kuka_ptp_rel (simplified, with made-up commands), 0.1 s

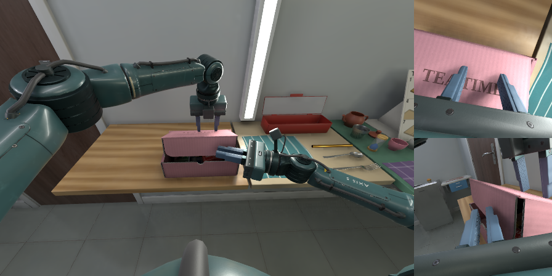R joints 39 60 -57 120 -28 16 -89, 435 -67 118, 36 93 -1, 93 -36 0, 11. L joints 104 -1 -101 57 99 -83 57, 568 -36 118, 17 0 -98, -1 -100 0, 51. Torso joints 260. Base. Camera 115 -5 421, 79 -5 -61, -6 -100 0

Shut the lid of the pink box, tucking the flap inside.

R: PTP_REL {A1 -1.31, A2 -0.49, A3 0.52, A4 -0.45, A5 -0.04, A6 0.33, A7 -1.03}
R: GRIP(12.0)
L: PTP_REL {A1 -0.23, A2 0.22, A3 -0.10, A4 0.62, A5 -0.21, A6 0.30, A7 0.41}
L: GRIP(50.9)
